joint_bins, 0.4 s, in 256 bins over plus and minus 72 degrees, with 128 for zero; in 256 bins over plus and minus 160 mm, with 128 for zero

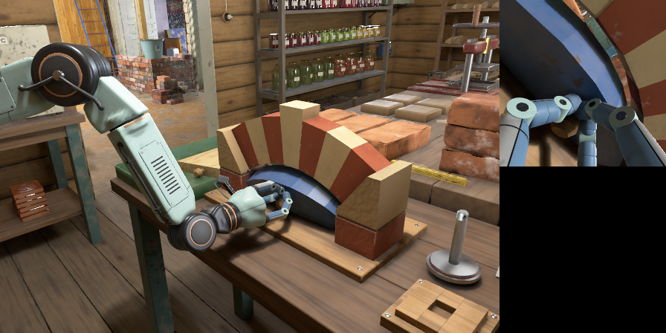R joints 49 61 88 136 75 -98, 556 -443 63, 99 -11 -4, -8 -86 50, 1, tips 0 -10 142, -5 -2 141, -5 9 140. Torso joints 236. Base. Camera -77 -928 454, 68 63 -37, 67 -75 -4

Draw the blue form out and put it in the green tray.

136 124 145 122 140 121 9 128 109 143 155 144 154 106 141 148 128 128 128 128
